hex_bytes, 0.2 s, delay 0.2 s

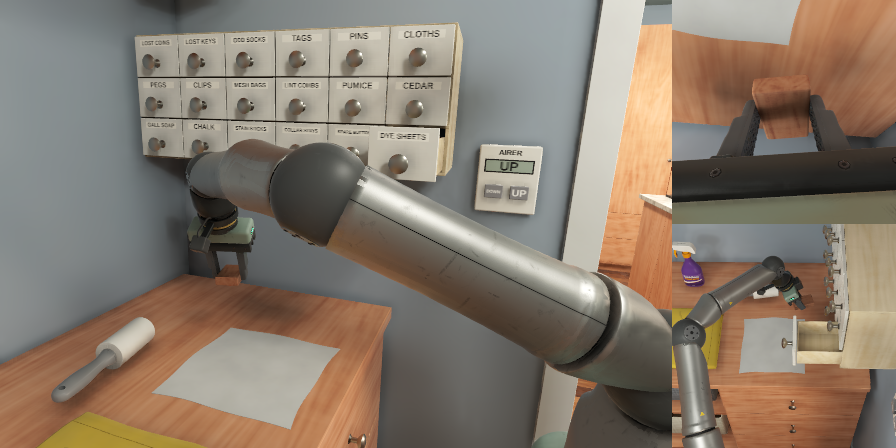R -202 299 813, 2 91 41, -100 0 4, 44. Camera 433, 1 23 97, 100 -3 0

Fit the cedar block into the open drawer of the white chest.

7D97335D0764803697B0E
